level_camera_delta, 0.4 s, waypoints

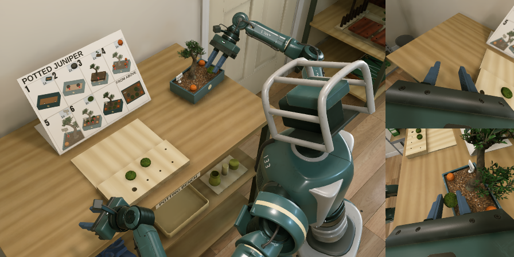R 71 1019 1254, -53 69 -50, -68 1 73, 31. L -302 1031 595, -78 53 33, 39 0 92, 45. Base. Camera 1957, 0 74 67, 100 0 0

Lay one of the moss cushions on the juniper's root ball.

R471510566501497499498 L500500500 B500500500
